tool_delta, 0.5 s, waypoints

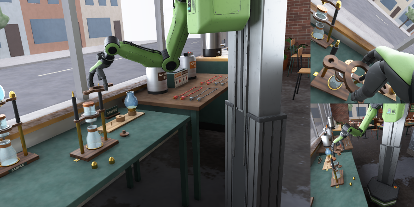R -291 259 1244, -1 100 2, -81 -2 59, 82, tips 15 -1 124, 24 97 125, 6 97 125, -10 43 56. Base. Camera 595, -2 28 96, 100 7 0

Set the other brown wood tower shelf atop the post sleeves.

R524563468501500507485t501523500i499486501m500489500r500500500
